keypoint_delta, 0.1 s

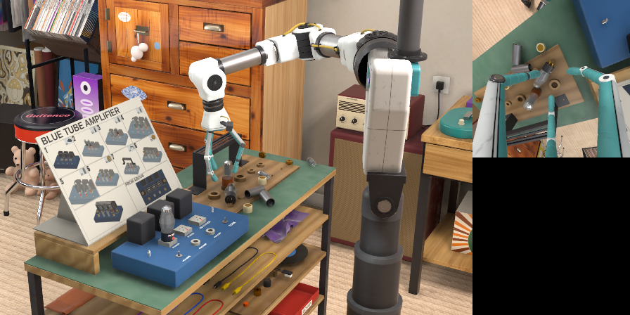R -35 876 2112, 13 99 6, -99 13 -2, 69, tips 0 -34 199, 39 23 200, -39 23 200. Base. Camera 992, 0 37 93, 100 -1 0

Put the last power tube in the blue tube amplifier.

R513529533500498498509500508t500499499i501500499m500500500 B500500500
